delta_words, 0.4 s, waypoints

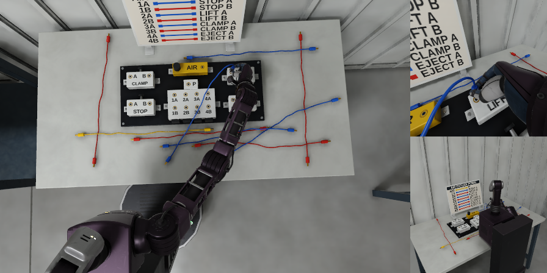R 109 1164 405, -52 74 43, 68 5 73, 2, tips 15 29 104, 13 50 105, 5 38 53, -9 35 47, -18 35 43. Base. Camera 2113, -1 99 11, 100 1 0

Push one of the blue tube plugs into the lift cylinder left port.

R down 4 tipaway 0 close 2t502525488i505475488r499501500l500500500 B500500500
